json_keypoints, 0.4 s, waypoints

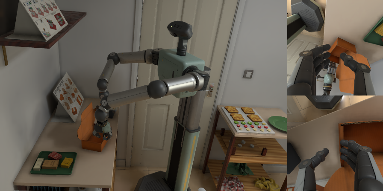R 493 -232 938, -1 -2 -100, 63 77 -2, 30, tips 0 -26 145, 23 22 146, 0 21 146, -23 21 146. L 609 71 1045, -17 -39 -91, 96 -28 -6, 25, tips 0 23 145, 23 -21 146, 0 -20 146, -23 -21 147. Base. Camera 1046 1286 1972, -45 -78 -44, -88 46 8
{"right": {"points": [494.2, -229.4, 1057.8, 476.8, -251.0, 938.4, 508.3, -212.3, 937.3], "thumb": [0.0, -26.3, 145.1], "index": [23.0, 21.9, 145.8], "middle": [0.0, 21.3, 145.7], "ring": [-23.0, 21.3, 145.8]}, "left": {"points": [629.7, 117.7, 1153.5, 630.5, 65.1, 1043.3, 587.1, 77.8, 1046.2], "thumb": [0.0, 22.5, 144.7], "index": [23.0, -20.9, 146.3], "middle": [0.0, -20.4, 146.2], "ring": [-23.0, -20.7, 146.8]}, "base": [0.0, 0.0, 0.000]}

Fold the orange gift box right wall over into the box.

{"right": {"points": [499.9, -230.4, 1054.5, 478.4, -256.8, 935.3, 517.6, -208.7, 933.7], "thumb": [0.0, -25.4, 145.1], "index": [23.0, 32.1, 149.4], "middle": [0.0, 31.0, 148.3], "ring": [-23.0, 30.6, 148.4]}, "left": {"points": [635.6, 115.3, 1150.2, 637.1, 63.6, 1039.5, 592.7, 76.0, 1042.8], "thumb": [0.0, 23.2, 144.2], "index": [23.0, -20.8, 146.6], "middle": [0.0, -20.0, 146.5], "ring": [-23.0, -21.3, 146.4]}, "base": [0.6, 0.2, 0.002]}
